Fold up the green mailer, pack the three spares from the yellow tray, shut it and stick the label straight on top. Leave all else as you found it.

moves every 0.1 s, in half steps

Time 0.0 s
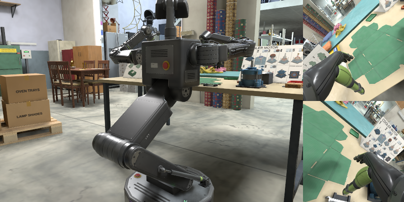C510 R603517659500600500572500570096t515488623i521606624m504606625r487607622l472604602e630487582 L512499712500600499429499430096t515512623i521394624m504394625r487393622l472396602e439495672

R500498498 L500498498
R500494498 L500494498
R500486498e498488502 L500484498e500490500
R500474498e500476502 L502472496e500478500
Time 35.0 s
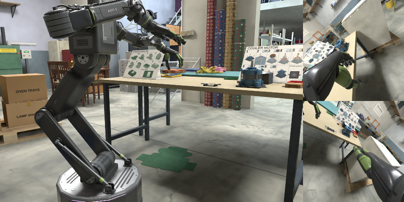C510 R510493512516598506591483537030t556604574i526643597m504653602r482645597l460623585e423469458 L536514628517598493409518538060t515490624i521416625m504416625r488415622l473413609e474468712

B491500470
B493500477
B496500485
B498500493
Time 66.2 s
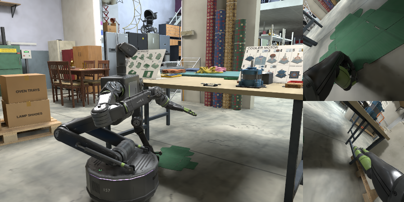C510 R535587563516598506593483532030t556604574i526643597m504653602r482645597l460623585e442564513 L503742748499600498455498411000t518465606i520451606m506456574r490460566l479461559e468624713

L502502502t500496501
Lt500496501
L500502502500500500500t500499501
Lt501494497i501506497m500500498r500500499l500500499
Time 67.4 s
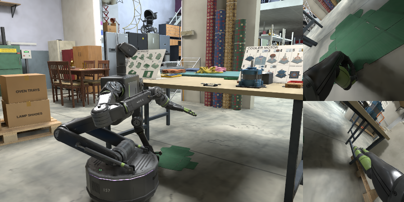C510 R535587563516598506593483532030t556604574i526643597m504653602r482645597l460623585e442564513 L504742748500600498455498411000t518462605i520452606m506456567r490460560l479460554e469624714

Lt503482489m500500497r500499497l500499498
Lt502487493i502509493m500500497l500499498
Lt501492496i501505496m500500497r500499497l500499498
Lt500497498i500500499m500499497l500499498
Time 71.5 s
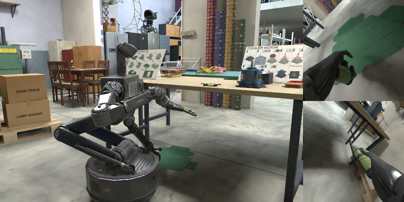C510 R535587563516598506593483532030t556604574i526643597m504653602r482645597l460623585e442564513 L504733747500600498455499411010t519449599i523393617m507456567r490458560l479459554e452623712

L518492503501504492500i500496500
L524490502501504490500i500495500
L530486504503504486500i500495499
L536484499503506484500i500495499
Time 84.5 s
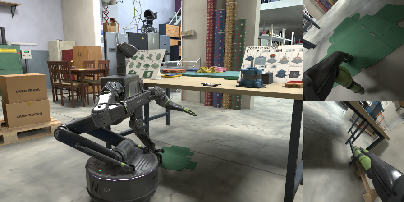C510 R535587563516598506593483532030t556604574i526643597m504653602r482645597l460623585e442564513 L508737744497600496453495412096t515512623i521394624m505388624r488393621l472397603e467626696

L479506463m500508501e475498488
L481506465496500500500m500508501e475498490
L481506467m500508502e477498492
L488506477
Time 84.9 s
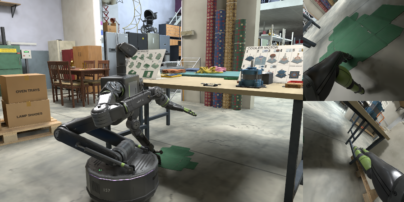C510 R535587563516598506593483532030t556604574i526643597m504653602r482645597l460623585e442564513 L505737738498600495453495412096t515512623i521394624m505392624r488393621l472397603e461626693

L493506488
L496506494496500502500m499508502
hold
hold
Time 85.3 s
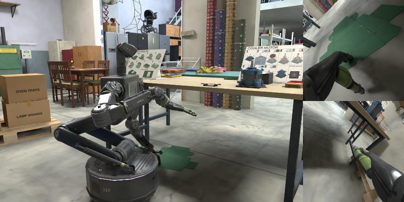C510 R535587563516598506593483532030t556604574i526643597m504653602r482645597l460623585e442564513 L504737737498600495453495412096t515512623i521394624m504392625r488393621l472397603e460626693

Lm499508502
hold
L496508494m499508502
hold
Lm500508502
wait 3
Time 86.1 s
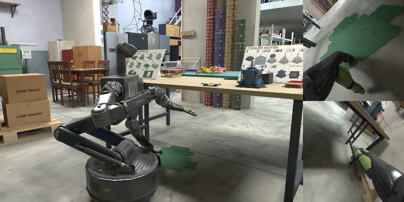C510 R535587563516598506593483532030t556604574i526643597m504653602r482645597l460623585e442564513 L504737737498600496453495412096t515512623i521394624m504394625r488393621l472397603e460626693

Lm499508501
hold
hold
hold
hold
Lm500507501
hold
hold
hold
hold
hold
Lm500506501
hold
hold
hold
hold
hold
Lm500506502
hold
hold
hold
Lm500505501
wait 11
Lm499505501
hold
hold
Lm500504501
hold
hold
hold
hold
hold
L496482496e466496507
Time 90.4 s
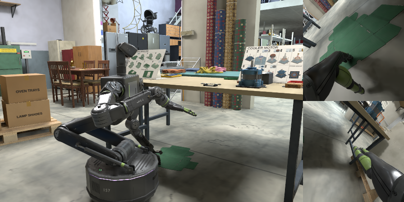C510 R535587563516598506593483532030t556604574i526643597m504653602r482645597l460623585e442564513 L504737737497600495453495412096t515512623i521394624m504395626r488393621l472397603e460626693

L496458494e433490513
L500462494m500499499e443490516
L502484494m500497499
Lm500496499
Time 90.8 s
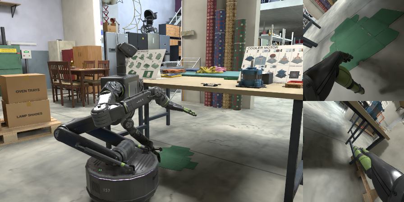C510 R535587563516598506593483532030t556604574i526643597m504653602r482645597l460623585e442564513 L504731736497600494453494412096t515512623i521394624m504396625r488393621l472397603e450624694

Lm500498500
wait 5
Lt503498501i500498500
Lt527483502i501490496m500493499r500498499
Lt554452492i504476486m500482496r498488496l498496497
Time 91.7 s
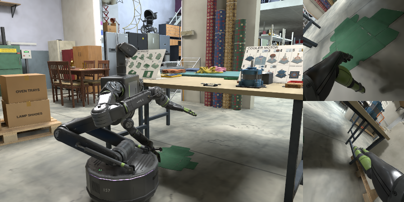C510 R535587563516598506593483532030t556604574i526643597m504653602r482645597l460623585e442564513 L504731736497600494453493412096t518511624i521392623m504394625r488393621l472397603e450624695

Lt555424472i505469478m500468488r497481491l494491494
Lt522413456m501463480r496469480l491485487
Lt488432461m501479487r497476483l491485486
Li501494494m500490491r498489491
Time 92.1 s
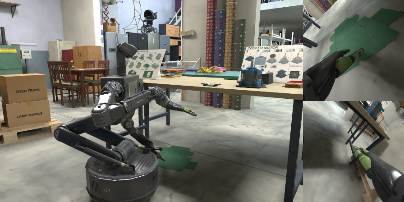C510 R535587563516598506593483532030t556604574i526643597m504653602r482645597l460623585e442564513 L504731736497600494453493412040t573413584i526363604m504352608r484361603l464384593e450624695

Lt485485492i501497497m500495494r499495494
Lt492494498m500495495
L511498507494500502500t495497499i500500499l499497496
L534492521485500507500t497498499e508500572
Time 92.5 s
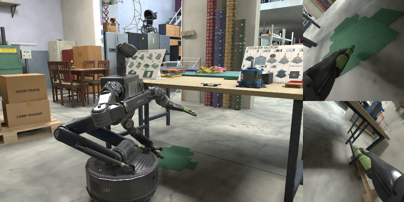C510 R535587563516598506593483532030t556604574i526643597m504653602r482645597l460623585e442564513 L504730736496600493454492412029t557397576i526360602m504347602r483356598l462381590e450624696

L553486534479500512500l499497496e524498600
L561484539473502516500i500496496e546494601
L561486539471502516500i501494493
L544502529479500512500
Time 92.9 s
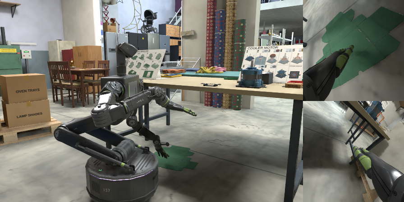C510 R535587563516598506593483532030t556604574i526643597m504653602r482645597l460623585e442564513 L516728744487596475455471415028t556396575i526359601m504347602r483356597l461381590e459623717

L523524516488500505500t501500500
L509532507496500502500i500500499
L504528504t499500500
L502526500i500500499
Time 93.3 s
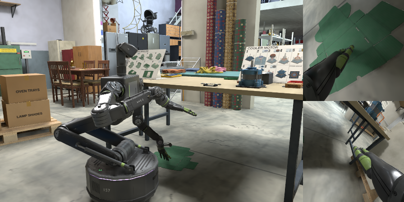C510 R535587563516598505593483532030t556604574i526643597m504653602r482645597l460623585e442564513 L519734746484594470456465417027t556396575i526361602m504347602r483356597l461381590e471623720

L502522502i500496495
L500514502
hold
Li501496495
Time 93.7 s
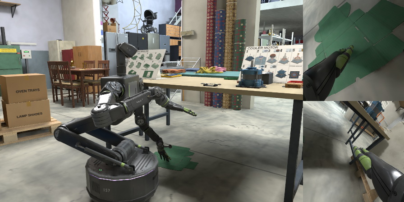C510 R534587562517598506593483532030t556604574i526643597m504653602r482645597l460623585e442564513 L520736746485595472456468416028t555396575i526360601m505346601r483356597l461381590e475623719

hold
L498504496m500501502
L491504485
L484504471
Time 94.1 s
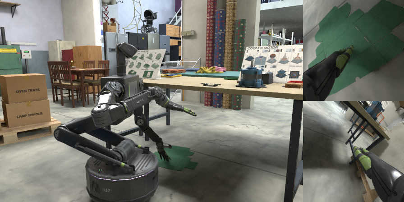C510 R535587563516598506593483532030t556604574i526643597m504653602r482645597l460623585e442564513 L519736745485595472456469416029t555396575i527359601m505344600r483356597l461380589e473623718

L479504462m500504504l499497497
L477502460
L477504460m499505506
L477504462m499505506l500498497
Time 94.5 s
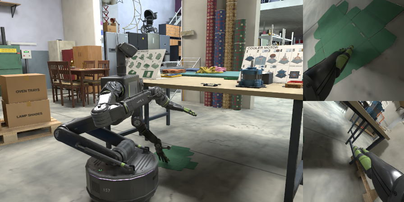C510 R535587563516598506593483532030t556604574i526643597m504653602r482645597l460623585e442564513 L515736738485595472456468416030t555396575i527359600m504343598r483356597l460378587e467624714

L477504460m499506507
L477504462m500506507
L477504462m500507508l499497496
L477504460m500508509l499497496
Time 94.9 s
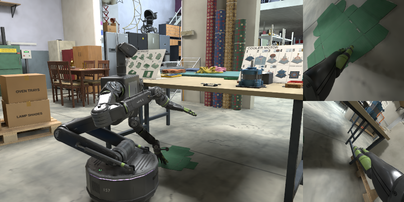C510 R535587563516598506593483532030t556604574i526643597m504653602r482645597l460623585e442564513 L511736731485595472456468416030t555396575i527359600m504343598r483356597l461379587e461625709

L477504462m500508509
L477504462m501509509l500499498
L477504460m501509510l499498497
L477504462l499498498
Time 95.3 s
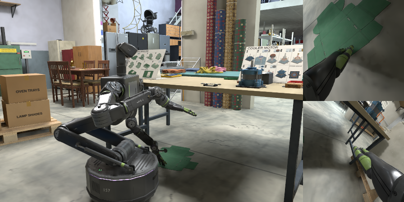C510 R535587563516598506593483532030t556604574i526643597m504653602r482645597l460623585e442564513 L508736723485595472455468416029t555396575i527359600m504345600r483356597l461378587e457625704

L484506473m500508509l499497497
Lm500509510
L494504494m500510510l500498498
Lm500510511
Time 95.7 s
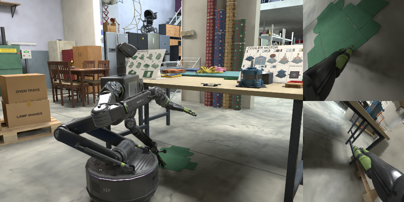C510 R535587563516598506593483532030t556604574i526643597m504653602r482645597l460623585e443564513 L506736721485595472455469416029t555396575i527359600m504346601r483356597l460376585e455625702

Lm500510510
L494500494l500501501
L494466494m500510510e464490523
L494434494494500502500l500502502e439480541
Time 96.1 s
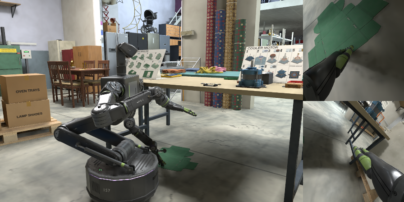C510 R535587563516598506593483532030t556604574i526643597m504653602r482645597l460623585e443564513 L506735720485595472456468416027t555396575i527359600m505350605r483356597l460376584e452624703

L498446496m500498499l500501501e457484535
Lm500493493
Lm500493493
Lm500496495
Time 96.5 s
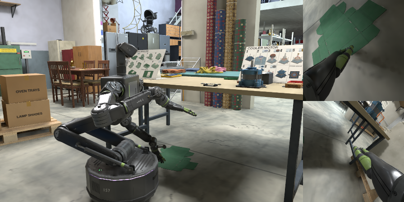C510 R535587563516598506593483532030t556604574i526643597m504653602r482645597l460623585e442564513 L506726720484594470456466417027t555396575i527359600m505349604r483356597l460377585e446622707

L500498500t501500500i500497496
Lt511507504i499502502m500501502r500500501
Lt523531519i497513511m500511510r501505506l501501501
Lt514561537i496521517m499526517r502516514l503503504
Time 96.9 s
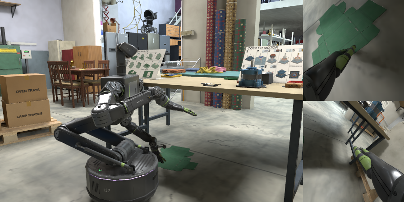C510 R535587563516598506593483532030t556604574i526643597m504653602r482645597l460623585e442564513 L506726720484594470456466417033t567406580i525365607m505351607r483357599l460378586e446622707

Lt480583545i496528518m499535518r504523517l507509510
Lt441583529m500529511r504525516l510516514
Lt446556511i499512505m500517505r503520510l508512510
Lt472525500m500510502r501514505l504506505
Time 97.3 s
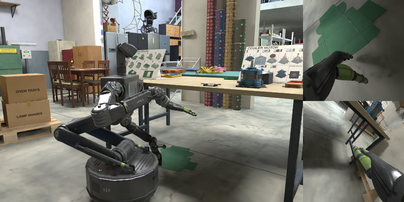C510 R535587563516598506593483532030t556604574i526643597m504653602r482645597l460623585e442564513 L506726720484594470456466417090t535495626i521392623m504386624r487383618l469390598e446622707

Lt493511498r500507502l501502502
Lt495505498i500501501m500503500l501503502
Lt495503499
Li500500501
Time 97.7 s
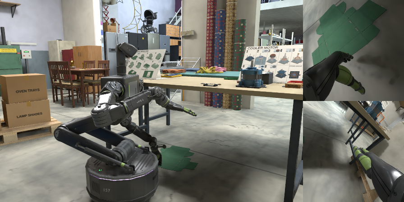C510 R535587563516598506593483532030t556604574i526643597m504653602r482645597l460623585e442564513 L506726720484594470456466417096t516512623i521394624m504394625r487393622l472395602e446622707

hold
L496500506l500501501
L483500535502500500500e491490543
L465500567504500498500l501500500e484476581
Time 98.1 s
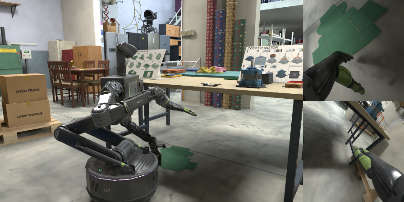C510 R535587563516598506593483532030t556604574i526643597m504653602r482645597l460623585e442564513 L504726723484594471456467417096t515512623i521396625m504394625r487393622l472396602e445621711

L456500582504500498500l500499500e482472582
L456500584504500498500e483474560
L458500585504500498500e485478545
L457500588506500498500e489478539
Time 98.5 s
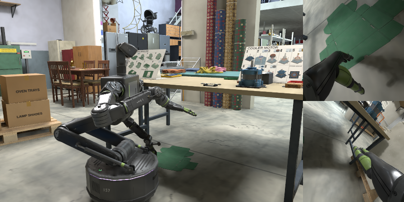C510 R535587563516598505593483532030t556604574i526643597m504653602r482645597l460623585e442564513 L495726742487596474455471416096t515512623i521396625m504394625r487393622l472396602e442615725

L456500584506500498500
L458500581506500498500
L464506573
L471514560504500498500
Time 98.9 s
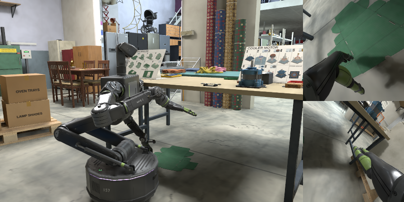C510 R535587563516598505593483532030t556604574i526643597m504653602r482645597l460623585e442564513 L486727759488597477454474415096t515512623i521396625m504394625r487393622l472395602e441612733

L485526535
L497536512
L502534502
L500526500502500502500
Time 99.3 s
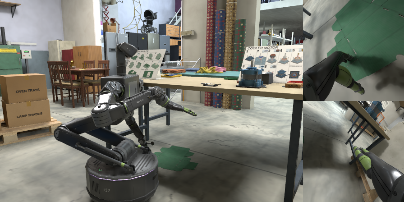C510 R535587563516598505593483532030t556604574i526643597m504653602r482645597l460623585e443564513 L484734764489597478454476415096t515512623i521396625m504394625r487393622l472395602e449615732

hold
L496510494
Lm500496501
hold
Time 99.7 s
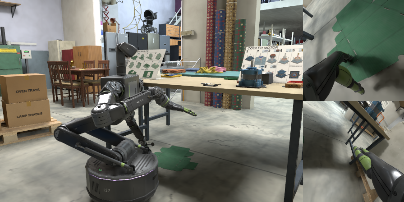C510 R535587563516598506593483532030t556604574i526643597m504653602r482645597l460623585e442564513 L484734765489598481454478414096t515512623i521396625m505398625r487393622l472395602e450616730

L495508492m499494501
L493508485m499493501
L488508479m499492501
L486508475m499493500
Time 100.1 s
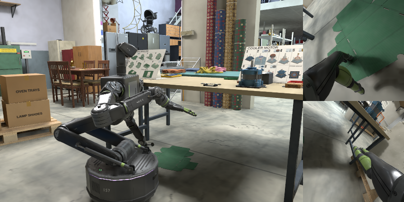C510 R535587562516598506593483532030t556604574i526643597m504653602r482645597l460623585e442564513 L483734763490598481454479414096t515512623i521396625m504393625r487393622l472395602e449616728

L486510473
L486510473
L486508473m500504502
L486508471494498502500
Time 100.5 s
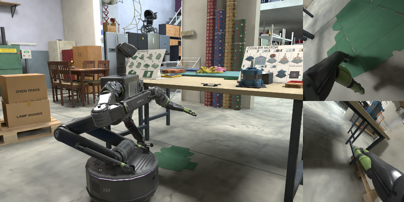C510 R535587563516598506593483532030t556604574i526643597m504653602r482645597l460623585e443564514 L481734760490598482454479414096t515512623i521396625m504381623r487393622l472395602e446617725

L483506467494496502500m500512503
L483506465494494502500m500514504
L485508465494492502500m500515504
L485506467494492502500m500512503
